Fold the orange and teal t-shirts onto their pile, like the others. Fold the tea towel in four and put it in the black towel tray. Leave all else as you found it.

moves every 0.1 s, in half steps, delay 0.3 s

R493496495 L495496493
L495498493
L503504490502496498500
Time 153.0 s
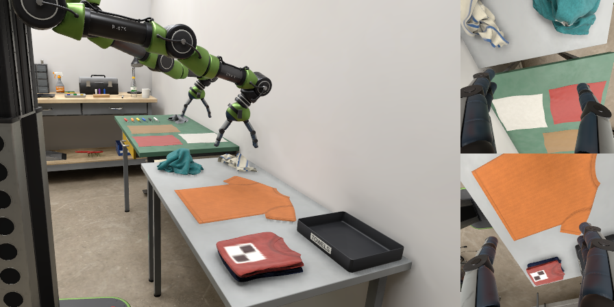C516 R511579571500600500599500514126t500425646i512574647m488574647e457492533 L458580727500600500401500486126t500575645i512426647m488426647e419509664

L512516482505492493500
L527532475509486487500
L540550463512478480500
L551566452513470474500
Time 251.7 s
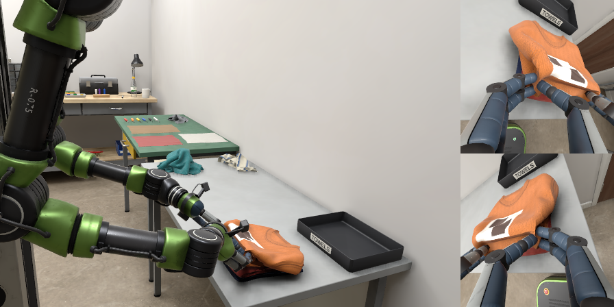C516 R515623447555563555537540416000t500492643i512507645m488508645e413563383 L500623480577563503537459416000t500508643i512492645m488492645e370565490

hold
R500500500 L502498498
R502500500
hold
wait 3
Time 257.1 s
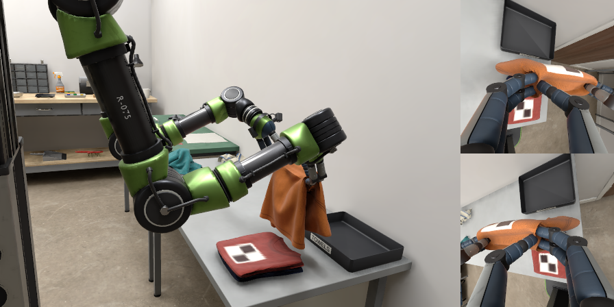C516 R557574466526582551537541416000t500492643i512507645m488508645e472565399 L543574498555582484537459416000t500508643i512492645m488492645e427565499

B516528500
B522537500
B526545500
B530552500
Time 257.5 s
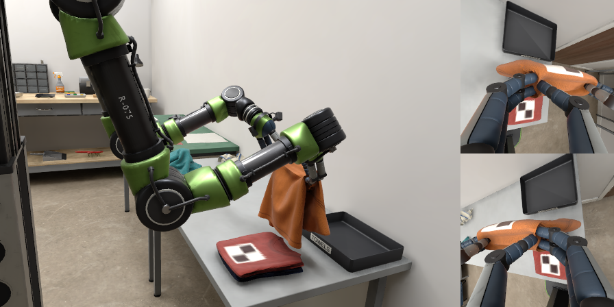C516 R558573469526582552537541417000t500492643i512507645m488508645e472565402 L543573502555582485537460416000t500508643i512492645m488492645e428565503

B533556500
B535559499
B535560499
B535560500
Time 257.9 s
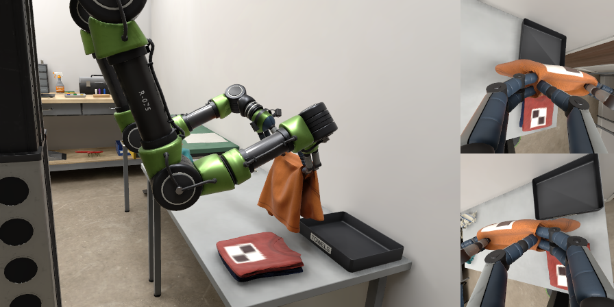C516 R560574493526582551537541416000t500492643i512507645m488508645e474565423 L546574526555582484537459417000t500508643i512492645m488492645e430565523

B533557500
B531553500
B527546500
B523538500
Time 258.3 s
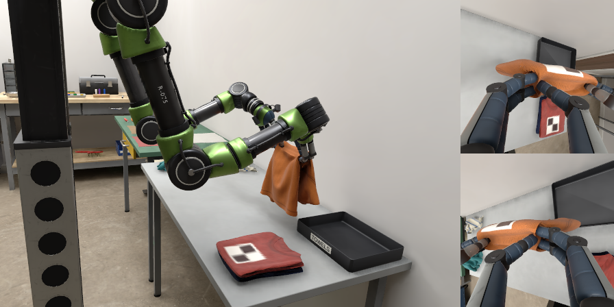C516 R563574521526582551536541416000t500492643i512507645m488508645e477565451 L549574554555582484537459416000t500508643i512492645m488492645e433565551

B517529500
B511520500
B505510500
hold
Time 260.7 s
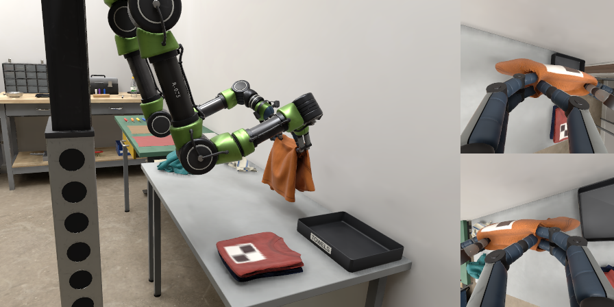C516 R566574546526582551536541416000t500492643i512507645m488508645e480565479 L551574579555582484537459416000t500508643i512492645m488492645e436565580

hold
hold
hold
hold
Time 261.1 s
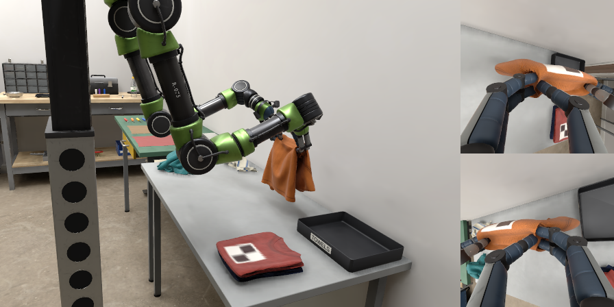C516 R566574546526582551536541416000t500492643i512507645m488508645e480565479 L551574579555582484537459416000t500508643i512492645m488492645e436565580

hold
hold
hold
hold
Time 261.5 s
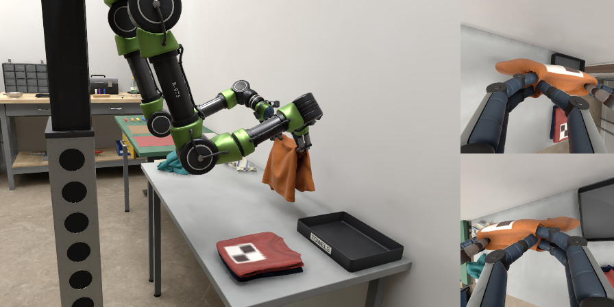C516 R566574546526582551536541416000t500492643i512507645m488508645e480565479 L551574579555582484537459416000t500508643i512492645m488492645e436565580

hold
hold
hold
hold
hold
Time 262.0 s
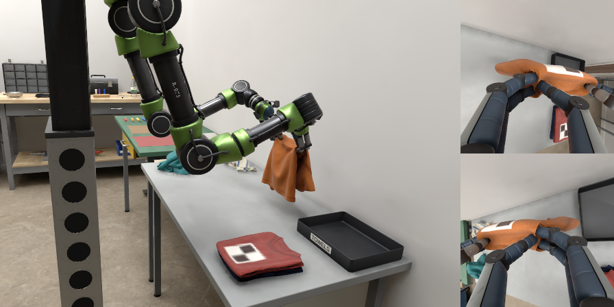C516 R566574546526582551536541416000t500492643i512507645m488508645e480565479 L551574579555582484537459416000t500508643i512492645m488492645e436565580

R515504520 L515504520
R529508543 L531508543
R546512563 L546512563
R553514570 L551514572
R553514574 L553514574
R551512572 L551514574
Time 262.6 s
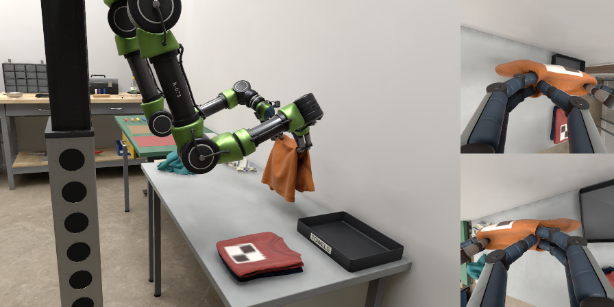C516 R568574548526582551536541416000t500492643i512507645m488508645e482565480 L553574581555582484537459416000t500508643i512492645m488492645e438564581

R551512572500498500500 L551512572
R548514567 L548516569
R536526550 L536524552
R522538530 L522538532
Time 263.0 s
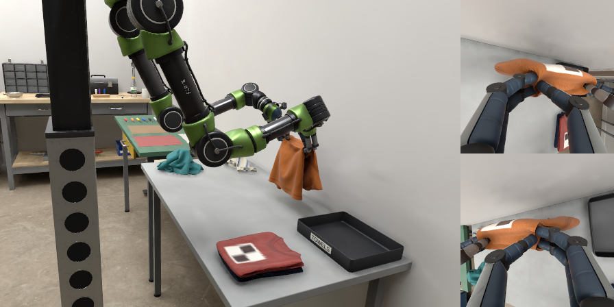C516 R576577560525582551536541416000t500492643i512507645m488508645e490561485 L562577592555582484537459416000t500508643i512492645m488492645e446560586

R507546511 L508546513
R500548502 L500550502
R498550498 L498552500
R500554500 L500552500
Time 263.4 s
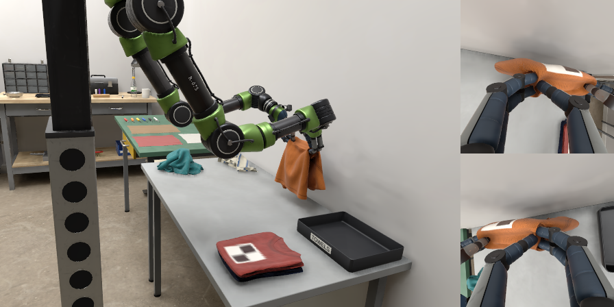C516 R583581568525583551537541416000t500492643i512507645m488508645e497556490 L568581601555582484537459416000t500508643i512492645m488492645e452556591

R502554500 L500554500
R498552500 L498552500
R483538492502502498500 L481538492
R464524484502502496500 L464522484502498498500
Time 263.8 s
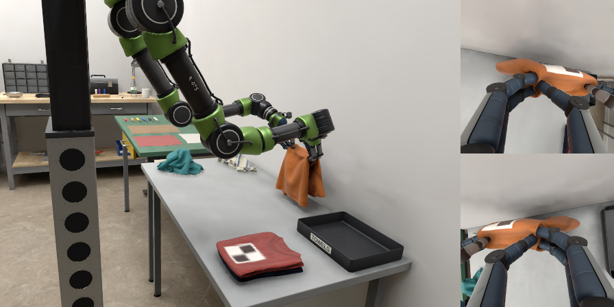C516 R583589569525582551537541417000t500492643i512507645m488508645e497557490 L569589601555582484537459416000t500508643i512492645m488492645e452557591

R447510476502502496500 L447510476502498496500
R438504473502502496500 L440506473502498496500
R438504473502502496500 L438504473502498496500
R440504473502502496500 L440504473502498496500
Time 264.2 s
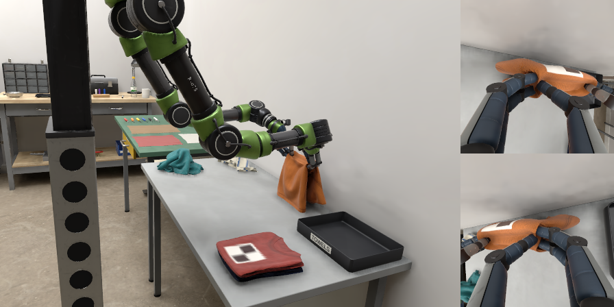C516 R582596568526582551537541416000t500492643i512507645m488508645e494558489 L567596601555582484537459416000t500508643i512492645m488492645e450558590

R441506475502502496500 L440506473502498496500
R441504475503502496500 L440506473502498496500
R438504473503502496500 L440504473502498496500
R438504473503502496500 L438504473503498494500
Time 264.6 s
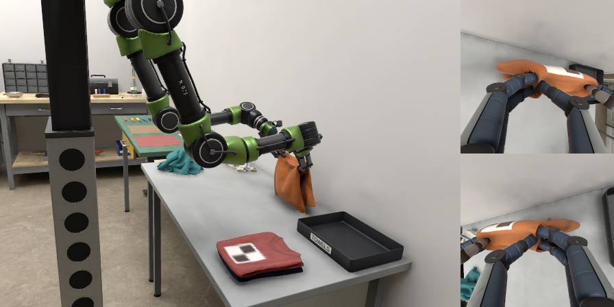C516 R573596564528581552537540416000t500492643i512507645m488508645e485563485 L558596597557581486537459416000t500508643i512492645m488492645e440563586

R440512473503502494500 L440510473503498494500
R441520475503504494500 L441520475503496492500
R443528475503504492500 L443526475503496492500
R443530475503504492500 L443530475503496492500
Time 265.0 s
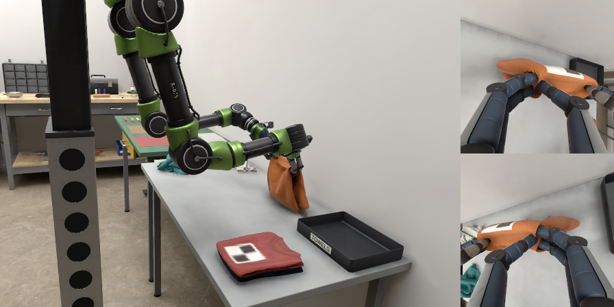C516 R564597560531579552537541417000t500492643i512507645m488508645e475567481 L550597593559580487537459417000t500508643i512492645m488492645e430566581

R443530475503504492500 L443530475503496492500
R443532475505504491500 L443532475505496491500
R445538474505504491500 L445538474505496491500
R447544476505504491500 L445544476505496489500
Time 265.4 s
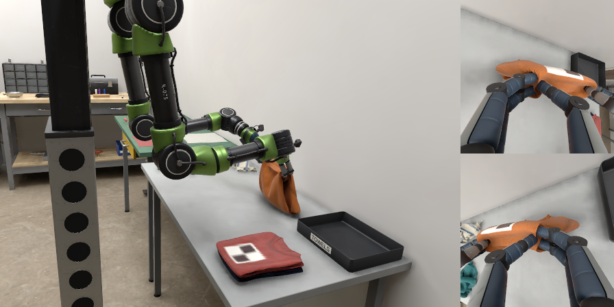C516 R555601557535577553537541416000t500492643i512507645m488508645e464569476 L541601589563577490537459416000t500508643i512492645m488492645e420569576

R447550476505504491500 L447550476503496490500
R447554476503504490500 L447554478503494490500
R447554476503506490500 L449554478503494492500
R449554478503506490500 L449554478505494491500
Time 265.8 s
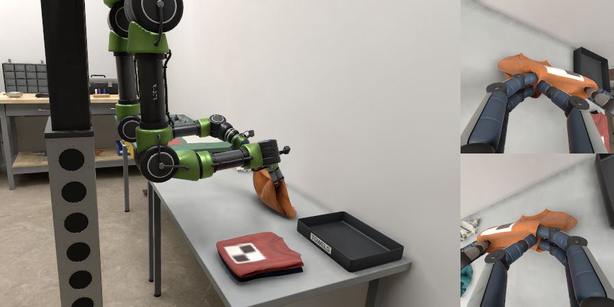C516 R547606553540574554537541417000t500492643i512507645m488508645e454569471 L533606585567574493537459416000t500508643i512492645m488492645e409569572

R453550479 L453550479
R457548481503502496500 L457548481503498494500
R462546482502502496500 L462546482
R464546484 L464544484
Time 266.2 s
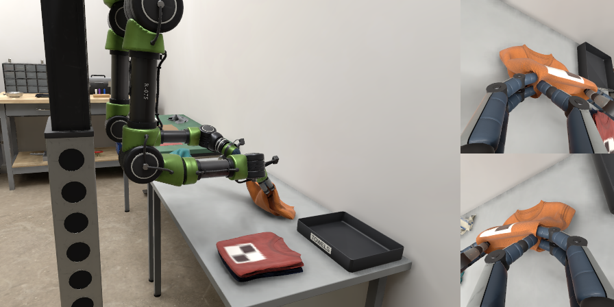C516 R539615550545571554537540416000t500492643i512507645m488508645e445569467 L525615582570571496537459417000t500508643i512492645m488492645e400569568

R464544484502502498500 L464544484502498498500
R464544484502502498500 L464544484502498498500
R464542484 L464544484
R466542484502500496500 L464542484502498498500
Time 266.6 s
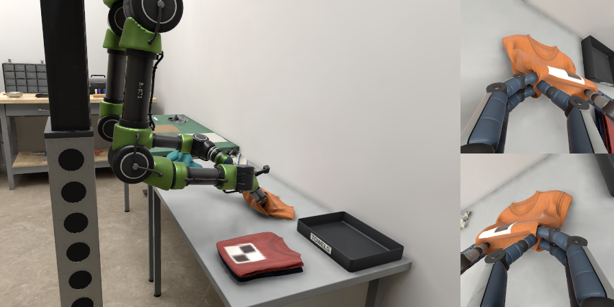C516 R534622547547569554537541416000t500492643i512507645m488508645e439568464 L519622579572569498537459416000t500508643i512492645m488492645e394568567

R475530489 L475530489
L485518494500500498500
R494506497500500500500
hold
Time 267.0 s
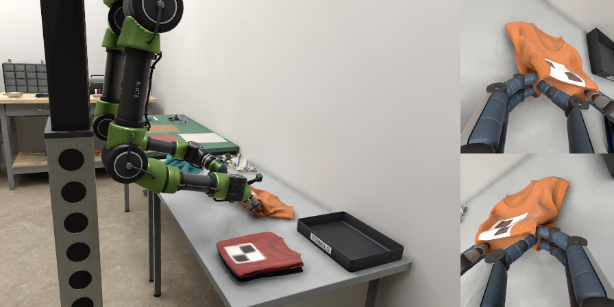C516 R528629545548568555537541416000t500492643i512507645m488508645e436567462 L514629577573568499537459416000t500508643i512492645m488492645e391567566

hold
hold
R496506498496500498500 L494506497506500503500
R492514497489500495500 L491514495511500505500
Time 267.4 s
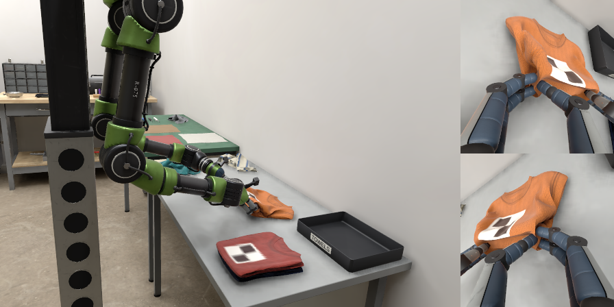C516 R527631544549568555537541417000t500492643i512507645m488508645e435567462 L512631576573568499537459416000t500508643i512492645m488492645e390567565

R487522495485500494500 L489520493515500506500
R485522496483500492500 L489522495517500506500t500493497
R491516495483500494500t500501500i500500499m500499499 L490516497515500508500t500498499i500501499m500501499
R495508495483500496500t500491502i500509502m500508501 L492508501513500509500t500508502i500492501m500492501
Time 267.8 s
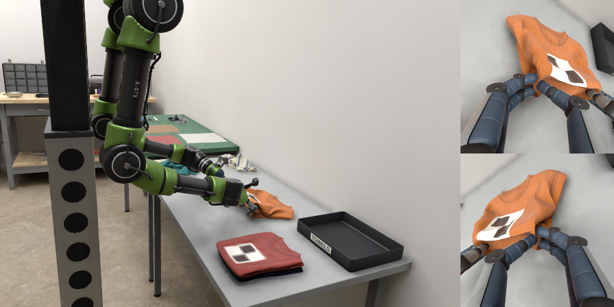C516 R526633544550569553538538415000t500492643i512507645m488508645e435567461 L512633576572569501537462415000t500508643i512492645m488492645e389567565

R499502492486500498500t500485503i500515502m500514501 L493502505511500509500t500515503i500486502m500486502
R501498492486500498500t500485502i500514502m500514501 L495498505511500509500t500516502i500487501m500486501
R501498492486498500500m500509501 L495498505511502511500t500510501m500491501
R501498494486498500500t500496500 L495498505509502511500
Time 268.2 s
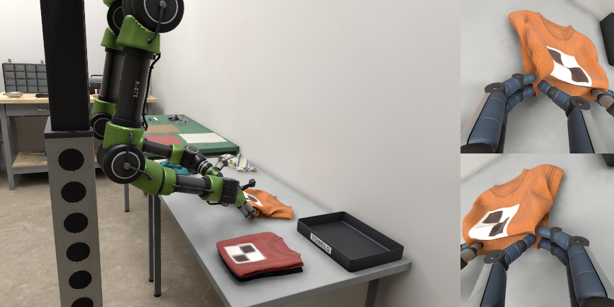C516 R525635543552572547539529412007t500488644i512511645m488512646e435567460 L510635576569572507539471413007t500512644i512488646m488488645e388567566

R501498494486498500500 L495498507509502511500t500501500
R501498494486500500500 L497498506509500509500
R501498494486500500500 L497498506511500509500
R501496492486500500500i500499500m500499500 L497496504509500511500m500501500
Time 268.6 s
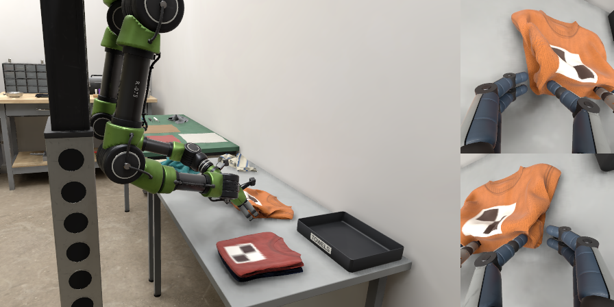C516 R525635542552575541540522411030t500476645i512523647m488523647e435567459 L509635577566575510539478411030t500524645i512477646m488477647e388567566

R501484492486498504500t500504499i500496499m500496499 L495484507508502513500t500496499i500502499m500503499
R503472490485498508500t500501500i500499500m500499500 L495472509504502518500t500499500i500499500m500501500
R505460489484498514500 L495462513501504522500t500496499i500502499m500503499
R507456487484498516500 L496456515499502524500t500501501i500500501m500500501
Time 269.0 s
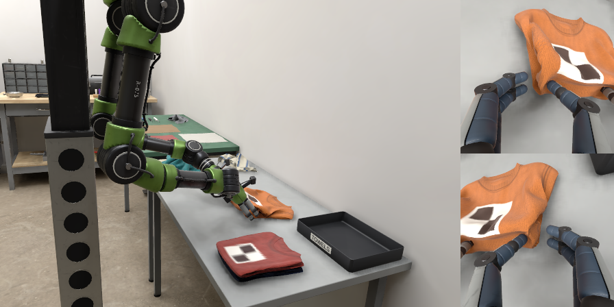C516 R526635540552578536540515410030t500476645i512522647m488522647e436567459 L509635578562578514540484410030t500524645i512477646m488477647e388567567

R509454487484498516500 L496454515499502524500
R510458487484498516500 L498456516499502524500
R528472495482500520500 L515472524497500525500
R547488504483504524500 L536488532495496527500
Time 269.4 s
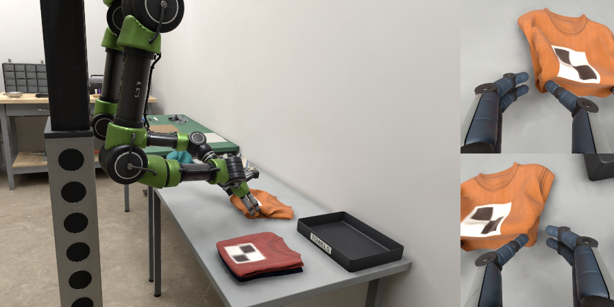C516 R526630539546584530540511409027t500477645i512521647m488521647e436567460 L508630580553584513540489409027t500522645i512478646m488479647e389567567

R564502515485506526500 L555502540491494529500
R573508520485508526500 L565508543491492529500
R575510521485508528500 L568510544489492529500
R575510521485508528500 L568510544489492529500
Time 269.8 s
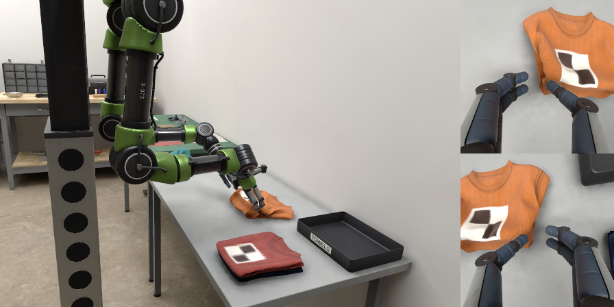C516 R530626538537590522539507408027t500477645i512521647m488521647e442568464 L510626583542590512542493409028t500523646i512478647m488478647e396568568

R573510520485508528500 L566510545489492529500
R573510520485506526500 L566508545489492529500
R573510522485506526500 L566510545491492527500
R575510521485506526500 L566510545491494527500
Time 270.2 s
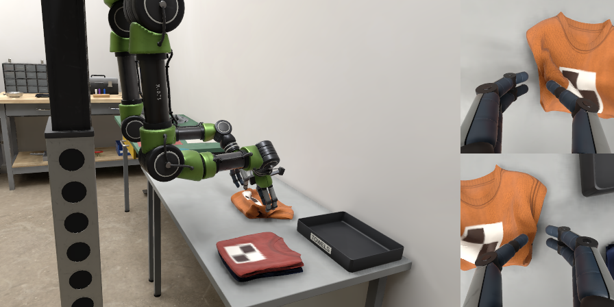C516 R542628541524596514534505406027t500477645i512521647m488521647e457569473 L521628590526596508546495411028t500523646i512478647m488478647e414569573

R575510521485508526500 L566510545491494527500
R571508518487508526500 L564508543489494527500
R550504512490506519500 L546504531492494521500
R527500507
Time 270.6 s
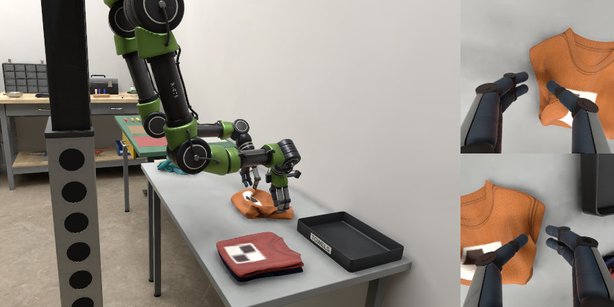C516 R553630544510599505531502405027t500477645i512521647m488521647e475566483 L531630597511599504550498414028t500523646i512478647m488478647e432566580

hold
hold
hold
hold
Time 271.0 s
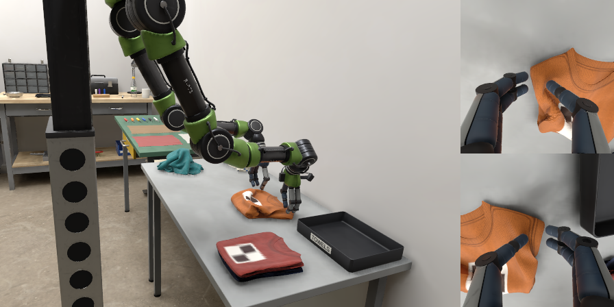C516 R561631546500600500528500404027t500477645i512521647m488521647e489560490 L538631602500600500553500415028t500523646i512478647m488478647e448559587

R500508500500506500500 L500508500500494500500
R500518500500512500500 L500518500500488500500
R500526500500518500500 L498526500500482500500
R498528498500520500500 L496528498500480500500
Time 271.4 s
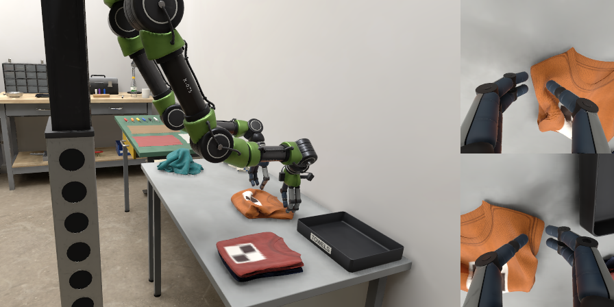C516 R561631546500600500527500404027t500477645i512521647m488521647e490560490 L538631602500600500553500415028t500523646i512478647m488478647e449559587

R498528498502522498500 L496528498500478498500
R498526498502522498500 L496526498500480498500
R498524498 L496524498500484500500
R498518500500510500500 L498518500
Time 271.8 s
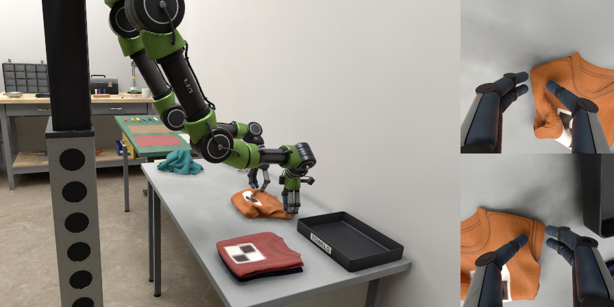C516 R561635546500600500519500402027t500477645i512521647m488521647e490560490 L538635602500600500560500420028t500523646i512478647m488478647e448559587

R498512500 L498514500
R498510500 L498512500
hold
Rt500500501 Lt500501500
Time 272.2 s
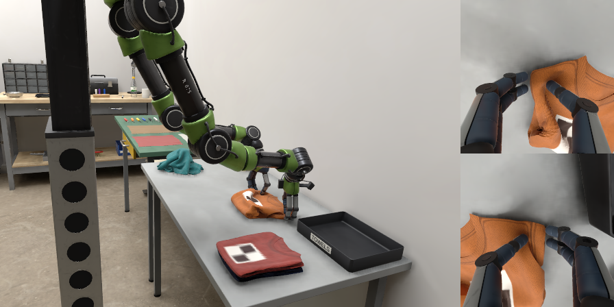C516 R561639546500600500511500401027t500477645i512521647m488521647e489561489 L538638602500600500566500425028t500523646i512478647m488478647e447560586

hold
R500506498t500499501
hold
hold
R498506500t500501500i500498500m500498500 L498508498t500500501i500502499m500502499
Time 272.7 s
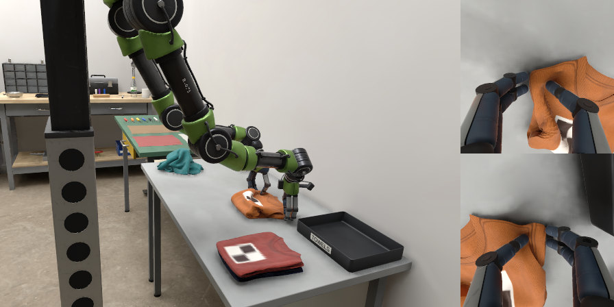C516 R561639547500600501510501401026t500478645i512521647m488521647e489560490 L538639602501600499567499425027t500522645i512478647m488478647e448559586

R498506502t500506499i500495499m500495499 L500508498t500497500i500504499m500505499
R498506504t500510497i500492497m500492497 L502508496t500497501i500505500m500504500
R498506504t500510497i500492497m500492497 L502508496t500497501m500505500
R498504504t500507498i500494498m500494498 L502508496t500497501i500504500
R497502504t500504499i500496499m500496499 L500508496t500497501i500505500m500505500
R497502506t500503500i500497500m500497500 L500508496t500497501
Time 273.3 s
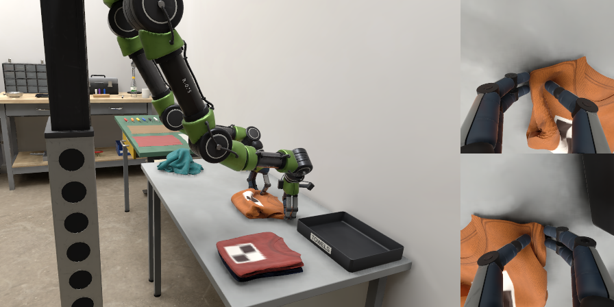C516 R561639547500600501510501401017t500483644i512517646m488517646e489560490 L538639601501600499567499425022t500520645i512481646m488482646e448559586

R497502506i500497500m500497500 L500508496t500497501i500505500m500505500
R499500506t500502500m500497500 L500508496t500497501i500504500
R499500506t500503500i500497500m500496500 L500508496t500499500i500501500m500502499
Lt500496499i500504499m500506498
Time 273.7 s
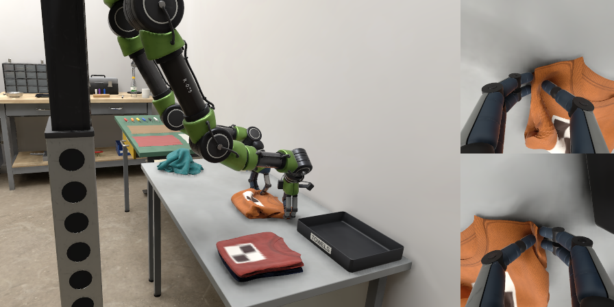C516 R561640548500600500510500400004t500490642i512511644m488512644e490560491 L539639600501600499567499425012t500515645i512486647m488486647e449559586

Ri500496499m500496499 L498508498t500492497i500507497m500509497
R498502502t500503499i500495499m500495499 Lt500492497i500508497m500509497
L496508498t500493497
Rt500504499
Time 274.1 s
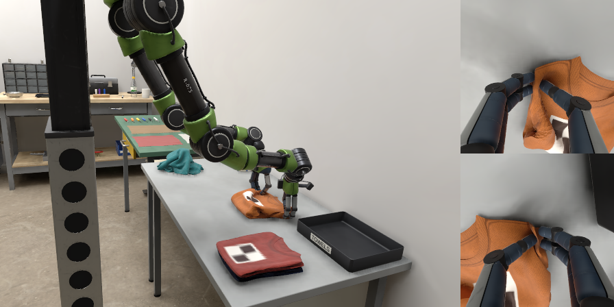C516 R561640549500600500510500400001t500492642i512510645m488510645e490560491 L540639600500600499567499426006t500512644i512489646m488489646e449559586

Rm500495498
hold
Ri500495498
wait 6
R490488497504498500500 L486492498500502498500
R481474492506496499500 L479480492497504494500
R475462489510496497500m500495498 L471466489495504493500
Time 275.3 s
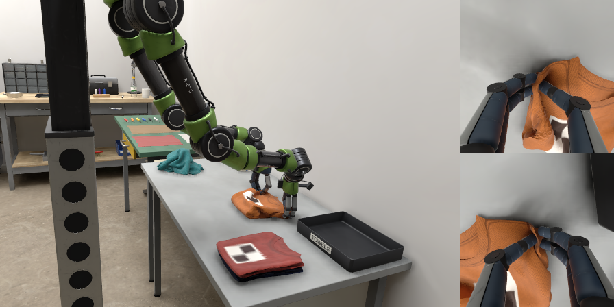C516 R561640549500600500510500401001t500492643i512509645m488510645e490560491 L540639600500600500567499426001t500509643i512492645m488491646e449559586

R472454487512496497500t500505498 L470456487495504491500
R470452485512496497500 L468452488495504489500
R472454485512496499500 L468454488495504489500
R472454485512494499500 L471454489495504489500
